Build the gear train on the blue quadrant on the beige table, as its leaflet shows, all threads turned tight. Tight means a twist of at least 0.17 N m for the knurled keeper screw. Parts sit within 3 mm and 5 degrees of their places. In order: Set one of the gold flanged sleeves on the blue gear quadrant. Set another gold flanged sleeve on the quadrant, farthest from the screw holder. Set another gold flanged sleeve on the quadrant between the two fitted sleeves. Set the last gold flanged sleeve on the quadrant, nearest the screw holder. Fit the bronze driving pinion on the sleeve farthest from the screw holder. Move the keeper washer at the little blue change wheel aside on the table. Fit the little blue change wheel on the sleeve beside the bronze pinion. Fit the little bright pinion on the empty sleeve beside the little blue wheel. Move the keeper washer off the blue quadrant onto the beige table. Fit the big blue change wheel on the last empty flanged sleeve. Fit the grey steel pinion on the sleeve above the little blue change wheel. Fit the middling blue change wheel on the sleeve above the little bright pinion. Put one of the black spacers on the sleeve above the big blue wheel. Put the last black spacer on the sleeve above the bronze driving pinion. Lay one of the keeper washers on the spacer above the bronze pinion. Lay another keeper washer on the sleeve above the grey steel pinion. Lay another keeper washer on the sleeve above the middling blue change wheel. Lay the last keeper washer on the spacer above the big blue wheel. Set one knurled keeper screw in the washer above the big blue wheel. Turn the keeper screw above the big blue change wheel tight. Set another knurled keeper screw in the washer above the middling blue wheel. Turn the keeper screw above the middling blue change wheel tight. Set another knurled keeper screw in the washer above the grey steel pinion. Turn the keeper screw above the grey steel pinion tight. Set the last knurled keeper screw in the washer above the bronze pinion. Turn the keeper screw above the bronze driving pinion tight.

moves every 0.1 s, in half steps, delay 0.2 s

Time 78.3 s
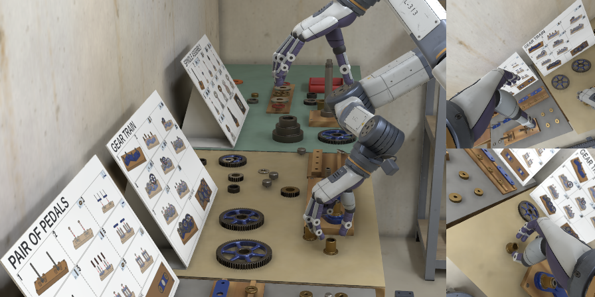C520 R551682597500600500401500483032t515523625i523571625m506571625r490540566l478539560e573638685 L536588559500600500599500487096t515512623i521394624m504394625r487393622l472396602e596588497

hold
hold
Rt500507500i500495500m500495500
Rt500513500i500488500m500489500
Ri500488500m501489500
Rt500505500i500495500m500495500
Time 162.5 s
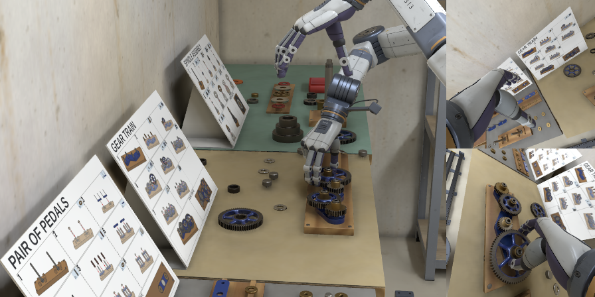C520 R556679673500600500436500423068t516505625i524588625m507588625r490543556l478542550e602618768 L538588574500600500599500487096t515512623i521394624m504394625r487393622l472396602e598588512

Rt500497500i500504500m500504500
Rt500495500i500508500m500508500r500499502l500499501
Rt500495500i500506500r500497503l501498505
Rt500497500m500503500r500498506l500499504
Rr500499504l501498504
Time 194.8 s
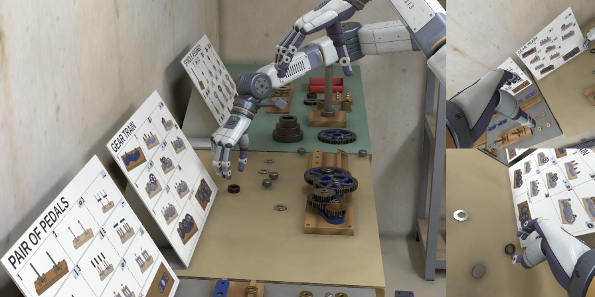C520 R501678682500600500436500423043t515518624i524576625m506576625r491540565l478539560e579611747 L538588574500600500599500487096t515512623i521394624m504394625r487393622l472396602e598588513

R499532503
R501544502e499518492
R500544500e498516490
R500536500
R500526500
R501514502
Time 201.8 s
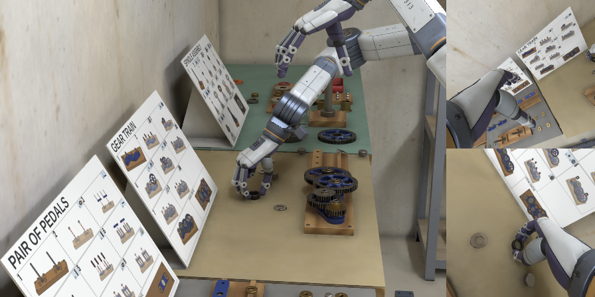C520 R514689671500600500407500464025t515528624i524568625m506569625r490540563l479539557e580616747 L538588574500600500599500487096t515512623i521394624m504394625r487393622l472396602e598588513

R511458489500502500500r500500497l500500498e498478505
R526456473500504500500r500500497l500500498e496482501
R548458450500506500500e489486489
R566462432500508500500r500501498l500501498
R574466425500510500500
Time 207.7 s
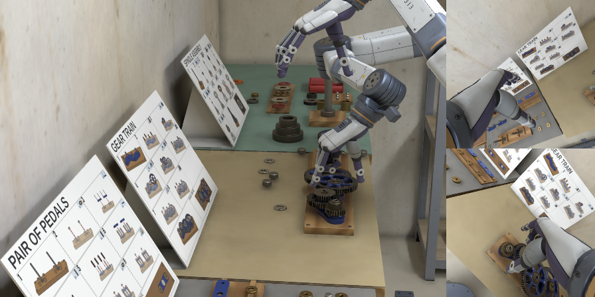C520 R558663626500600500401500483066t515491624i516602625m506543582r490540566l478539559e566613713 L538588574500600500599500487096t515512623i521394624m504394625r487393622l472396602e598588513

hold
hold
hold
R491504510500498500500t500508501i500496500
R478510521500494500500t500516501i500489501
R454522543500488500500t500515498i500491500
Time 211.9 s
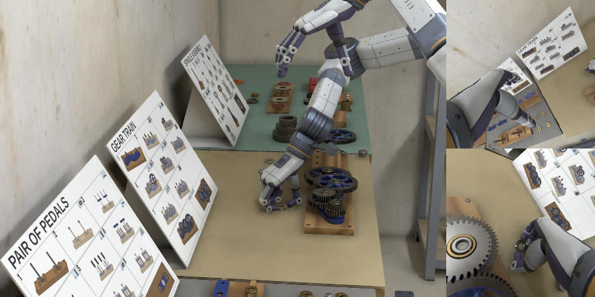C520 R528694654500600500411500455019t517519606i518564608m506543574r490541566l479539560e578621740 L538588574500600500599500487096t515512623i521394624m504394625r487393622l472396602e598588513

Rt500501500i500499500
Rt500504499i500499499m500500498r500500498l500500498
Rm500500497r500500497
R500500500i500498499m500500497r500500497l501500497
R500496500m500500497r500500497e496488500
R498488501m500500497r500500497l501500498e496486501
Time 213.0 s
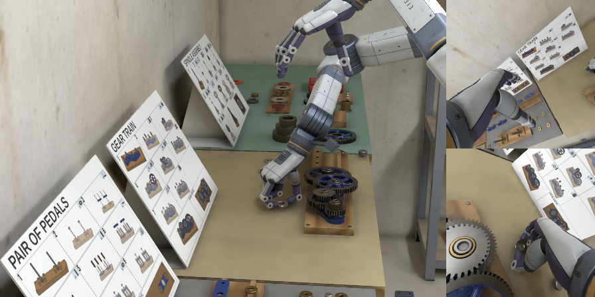C520 R528691654500600500411500455017t517520607i518563608m506543568r490541560l479540555e577619741 L538588574500600500599500487096t515512623i521394624m504394625r487393622l472396602e598588513

R526404473500508500500e485452493
R547412455500514500500e478460476
R565440439500518500500
R575466427500522500500
R577486422502522499500
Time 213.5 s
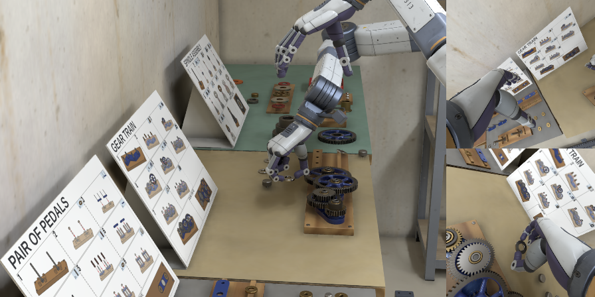C520 R533672649500600500409500460018t517520607i518563608m506544567r490541560l479540555e574609740 L538588574500600500599500487096t515512623i521394624m504394625r487393622l472396602e598588513

R577498426502522499500e472516408
R569500434500520500500
R557502447500516500500
R543502460500512500500r499500500
R527502475500508500500m500500501
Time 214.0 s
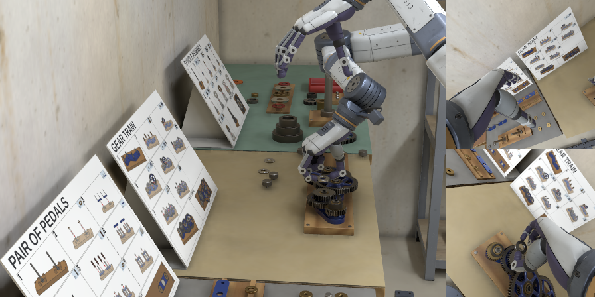C520 R551667632500600500403500477018t517520607i518563608m506544567r490541560l479540555e568612721 L538588574500600500599500487096t515512623i521394624m504394625r487393622l472396602e598588513

R514502486
R503504497
R498506501
hold
R498504501
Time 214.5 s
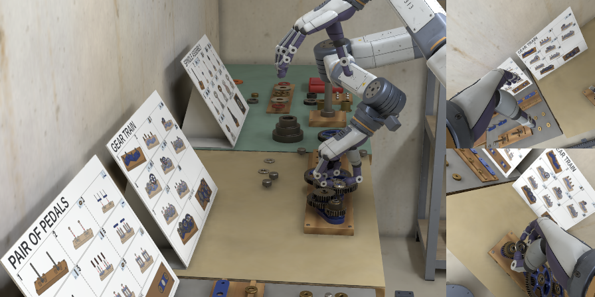C520 R558668625499600500401499483018t517520607i518563608m506544568r490541560l479540555e567615712 L538588574500600500599500487096t515512623i521394624m504394625r487393622l472396602e598588513

hold
hold
hold
R496514500
R493528498
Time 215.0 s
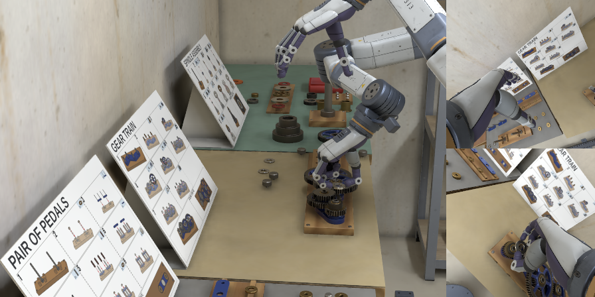C520 R557669626500600500401500483018t517520607i518563608m506544568r490541560l479540555e567615712 L538588574500600500599500487096t515512623i521394624m504394625r487393622l472396602e598588513

R495538498
R499538498e503512497
R499532498e503510497
R500522500
hold
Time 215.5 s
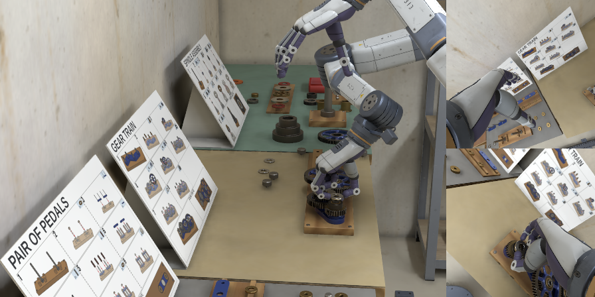C520 R556676625500600500401500483018t517520607i518563608m506544568r490541560l479540555e568618712 L538588574500600500599500487096t515512623i521394624m504394625r487393622l472396602e598588513

R500504500
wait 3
Ri500499500
R500500500t500501500i500499500
Rt500498500i500502500
Rt498496501i499505500
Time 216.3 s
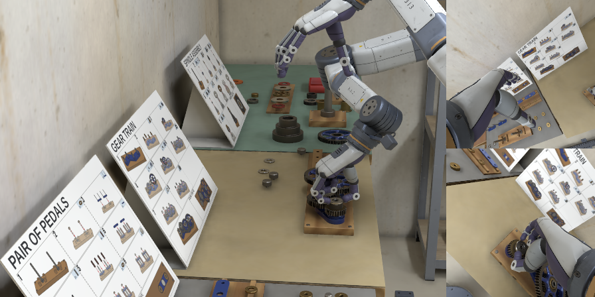C520 R556678625500600500401500483018t517520606i518563608m506544568r490541560l479540555e568620712 L538588574500600500599500487096t515512623i521394624m504394625r487393622l472396602e598588513

Rt499493503i499512500m500500502r500500502l500500501
Rt500498500m500500504l500500502
Rt500502499m500500504r500500502
Rt500503498m500500503r500500502l500500502
R500498500m500500502r500500502
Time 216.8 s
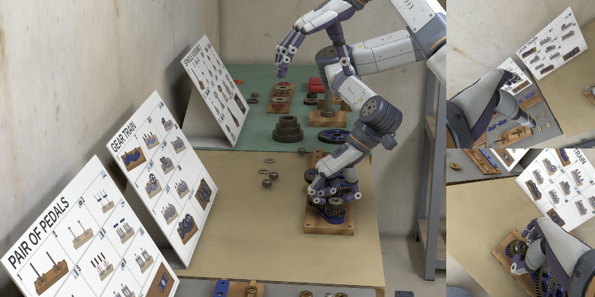C520 R556678625500600500401500483028t516516608i517574608m506544571r490541562l478540556e568620712 L538588574500600500599500487096t515512623i521394624m504394625r487393622l472396602e598588513

Rr500500502l500500502
R500490500r500500502
R500478500
R496470512l501499501
R488470530r500499501
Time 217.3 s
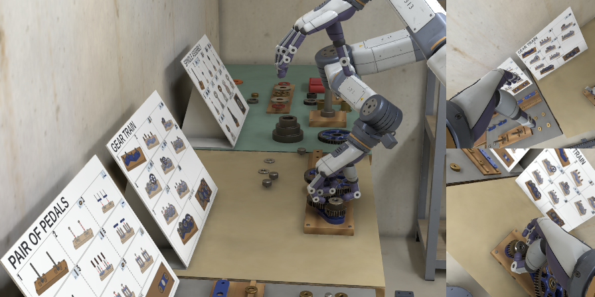C520 R556676625500600500401500483026t516518606i517575608m506544574r490541565l478540559e568619712 L538588574500600500599500487096t515512623i521394624m504394625r487393622l472396602e598588513

R476478560
R463488589e515474591
R455500609e526476610
R453506614e536478613
R457510612e544484607
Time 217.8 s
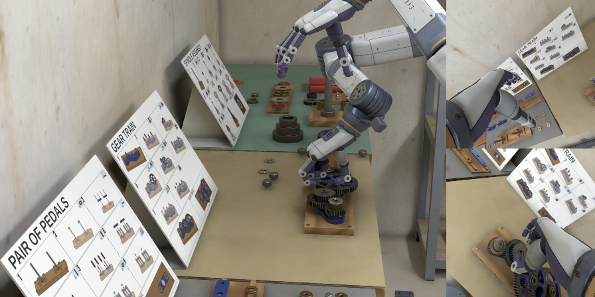C520 R551671638499600500401499483026t516518606i517575608m506544574r490540566l479539560e569615723 L538588574500600500599500487096t515512623i521394624m504394625r487393622l472396602e598588513

R455510613e551484603
R455510613e555480597
R453510614
R455510613
R454510611
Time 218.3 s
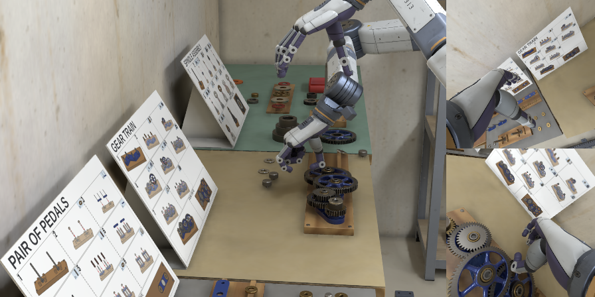C520 R540673666500600500402500483026t516518606i517575608m506544574r490540566l479539560e580610749 L538588574500600500599500487096t515512623i521394624m504394625r487393622l472396602e598588513

R453510614e557480560
R454510611
R454512611
R456516610
R461522600
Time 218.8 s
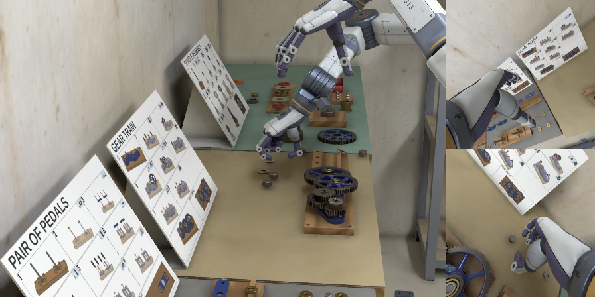C520 R529676694500600500402500483026t516518606i517575608m506544574r490540566l479539560e595606766 L538588574500600500599500487096t515512623i521394624m504394625r487393622l472396602e598588513

R467530583e523496517
R476532556
R486526531
R496518512
R499510503
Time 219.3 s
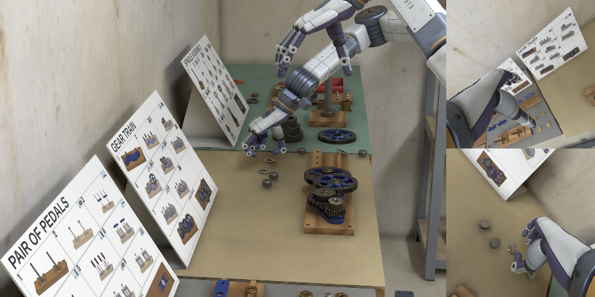C520 R521682714500600500402500483026t516518606i517575608m506544574r490540566l479539560e603605772 L538588574500600500599500487096t515512623i521394624m504394625r487393622l472396602e598588513

R500504500
hold
R500500500
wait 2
R500510500
R500522500
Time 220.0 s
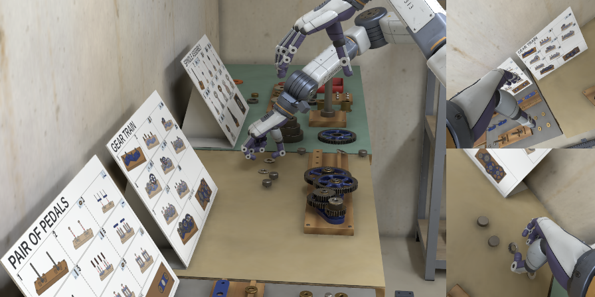C520 R521684715500600500401500483026t516518606i517575608m506544574r490540566l479539560e603606772 L538588574500600500599500487096t515512623i521394624m504394625r487393622l472396602e598588513

R500536500
R500540500
R500536500
R500526500
R500518500
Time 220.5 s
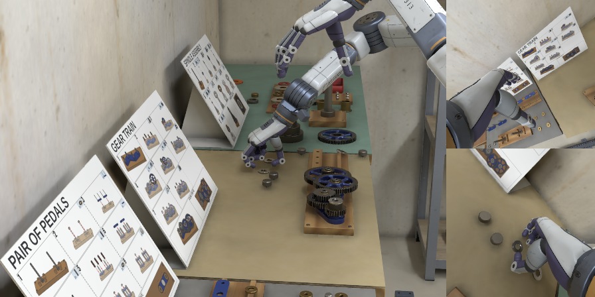C520 R521691715500600500401500483026t516518606i517575608m506544574r490540566l479539560e602609771 L538588574500600500599500487096t515512623i521394624m504394625r487393622l472396602e598588513

R500514500
hold
R502506499i499501500
hold
hold
Rt501500500
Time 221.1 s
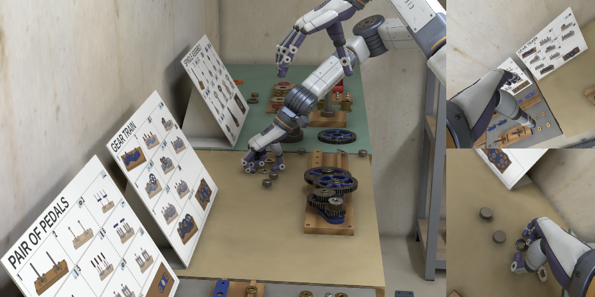C520 R521694715499600500401499483026t516518606i516575607m506544574r490540566l479539560e602611770 L539588574500600500599500487096t515512623i521394624m504394625r487393622l472396602e598588513

R500504500t501505500i500496501
hold
Ri501495500
Ri501495500
Ri500495500
Rt500496501i500496501
Ri501496501
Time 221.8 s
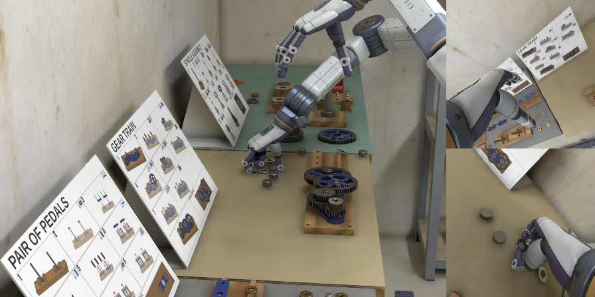C520 R521694715499600500401499483018t516523606i517570607m506544574r490540566l479539560e602611770 L538588574500600500599500487096t515512623i521394624m504394625r487393622l472396602e598588513

Rt500496500i501496500
Ri501495500
Ri500495500
hold
Rt500501500i499500500
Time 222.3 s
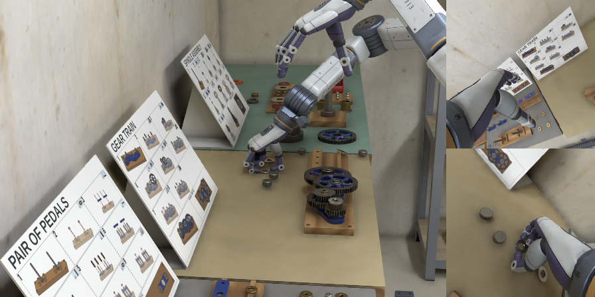C520 R521694715499600500401499483018t516520606i518564607m506544574r490540566l479539560e602611770 L538588574500600500599500487096t515512623i521394624m504394625r487393622l472396602e598588513

Rt500504500i500499499m500500498r500501498l500500498
Rm500500497r500500497
R500502500i501497499m500500497r500500497l501500497
R498496501m500500497r500500497
R498488501m500500497r500500497l501501498
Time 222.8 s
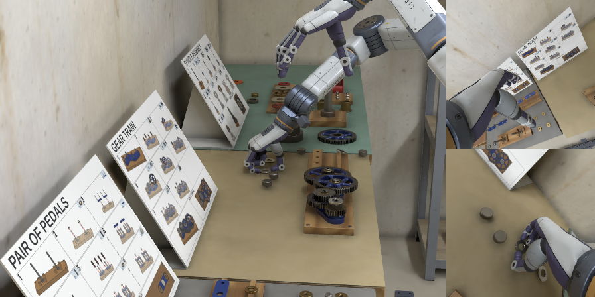C520 R521694715499600500401499483018t517521607i518564608m506544572r490540564l478539558e602611770 L539588574500600500599500487096t515512623i521394624m504394625r487393622l472396602e598588513

R500482500
R504474494m500500497r500501498l500501498
R507466485e496480501
R516460462
R530458431
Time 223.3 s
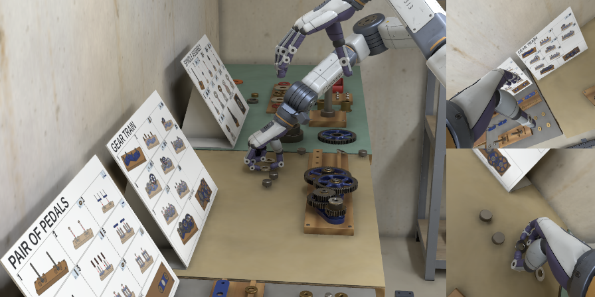C520 R521691715500600500401500483017t517521607i518564608m506544567r490540560l479540555e602610771 L538588574500600500599500487096t515512623i521394624m504394625r487393622l472396602e598588513

R541462405
R546468395
R547472391e457506465
R548474390e449504455
R547474391e443504445
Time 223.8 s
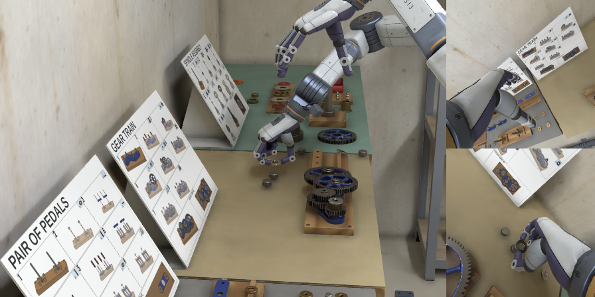C520 R528681698499600500401499483017t517521607i518564608m506544566r490541560l479540554e598609768 L538588574500600500599500487096t515512623i521394624m504394625r487393622l472396602e598588513

R547474391
R547474391
R548474390
R547474393e442508413
R547474393e443504404
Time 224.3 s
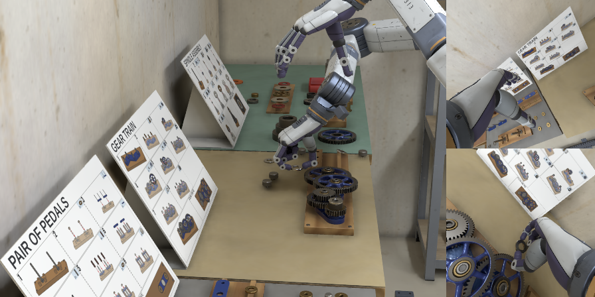C520 R540675671499600500401499483017t517521607i518564608m506544566r490541560l479540554e585611755 L538588574500600500599500487096t515512623i521394624m504394625r487393622l472396602e598588513

R544476400e450502408
R538480413
R527484434
R519490459
R509496479
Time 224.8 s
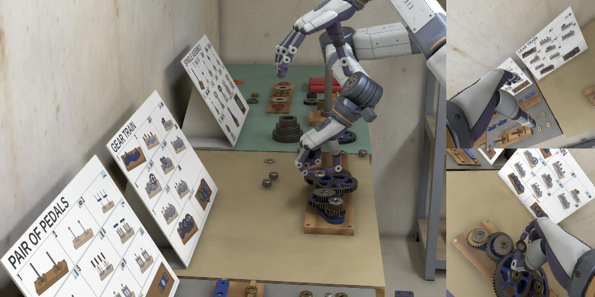C520 R550669646499600500401499483017t517521607i518564608m506544566r490541560l479540554e572613734 L538588574500600500599500487096t515512623i521394624m504394625r487393622l472396602e598588513

R502502493
R497504499
R496506501
hold
hold
